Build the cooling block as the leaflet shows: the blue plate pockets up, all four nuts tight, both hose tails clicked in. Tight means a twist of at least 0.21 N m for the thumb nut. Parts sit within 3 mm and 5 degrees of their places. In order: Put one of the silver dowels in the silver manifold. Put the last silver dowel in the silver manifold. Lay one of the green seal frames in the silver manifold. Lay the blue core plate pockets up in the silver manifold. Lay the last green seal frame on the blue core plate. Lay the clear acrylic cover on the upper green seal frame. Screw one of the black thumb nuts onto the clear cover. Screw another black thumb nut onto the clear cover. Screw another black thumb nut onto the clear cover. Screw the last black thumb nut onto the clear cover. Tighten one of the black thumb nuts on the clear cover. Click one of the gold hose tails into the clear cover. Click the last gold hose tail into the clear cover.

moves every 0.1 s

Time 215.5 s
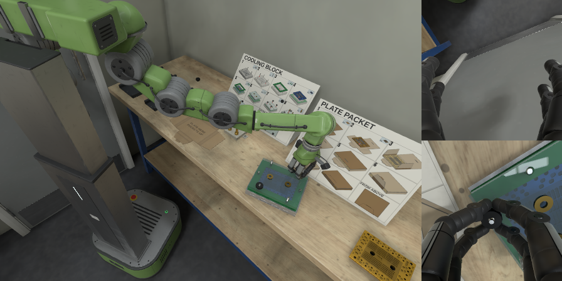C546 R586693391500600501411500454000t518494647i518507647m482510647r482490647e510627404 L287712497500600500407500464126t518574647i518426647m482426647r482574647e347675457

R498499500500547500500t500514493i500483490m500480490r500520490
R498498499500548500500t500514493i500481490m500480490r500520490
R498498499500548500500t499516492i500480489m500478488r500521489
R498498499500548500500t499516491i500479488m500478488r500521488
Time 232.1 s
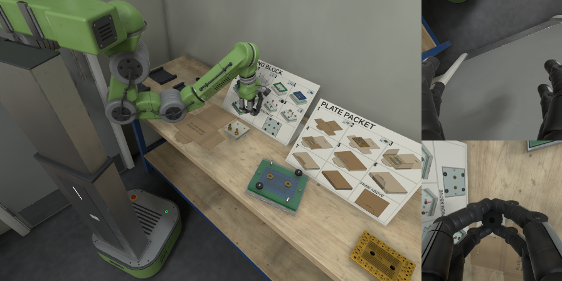C546 R543657440523597506438520424000t519494646i518506647m482507646r482494646e464637423 L287712497500600500407500464126t518574647i518426647m482426647r482574647e347675457

R514500448494493499500e507499488
R514499447494494499500e507497488
R514499447494494499500
R514500448494493500500
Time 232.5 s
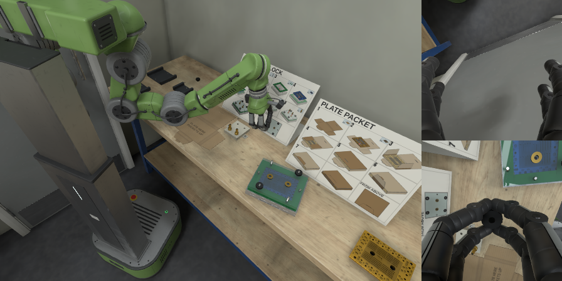C546 R549657417524597500446514417000t519494646i518506647m482507646r482494646e468636417 L287712497500600500407500464126t518574647i518426647m482426647r482574647e347675457

R514500449494493501500
R514499449495493503500
R514499448496493505500
R514499448497493505500
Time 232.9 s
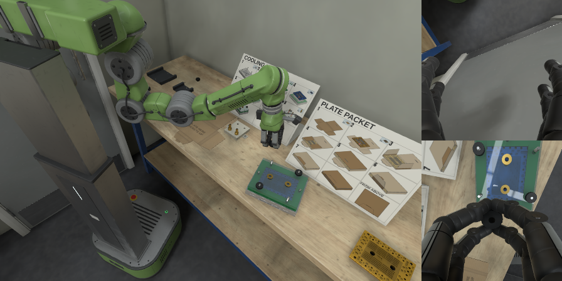C546 R556658394518598497456505411000t519494646i518506647m482507646r482494646e475631410 L287712497500600500407500464126t518574647i518426647m482426647r482574647e347675457

R515500448497493505500
R515503448498493506500
R514506450499493506500
R513514454500493505500
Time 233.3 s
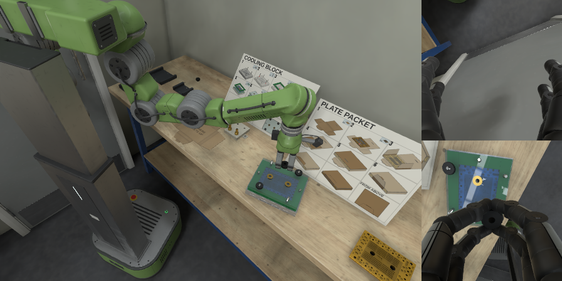C546 R562660372508600497466500406000t519494646i518506647m482507646r482494646e487623400 L287712497500600500407500464126t518574647i518426647m482426647r482574647e347675457

R511522461500493505500
R506529478501494504500
R502532493501495503500
R499527500500497502500
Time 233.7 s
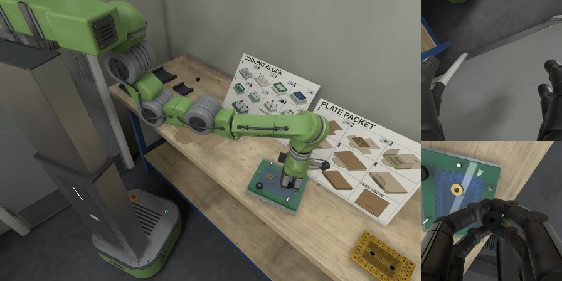C546 R565673363501600499474500403000t519494646i518506647m482507646r482494646e494623393 L287712497500600500407500464126t518574647i518426647m482426647r482574647e347675457

R499518502500498501500
R499513502
R499509501500499500500
R499504500
